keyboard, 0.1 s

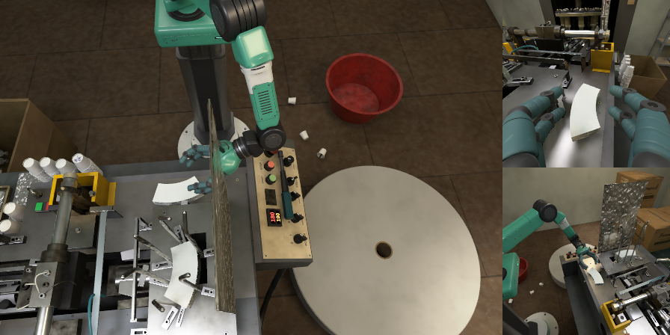R -162 834 360, -87 37 -32, -34 0 94, 69, tips 19 -43 147, 18 43 146, -18 43 147, -18 -43 147. Camera 1832, 1 91 42, 100 -1 0

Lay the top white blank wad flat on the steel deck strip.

> d6 r18 w5
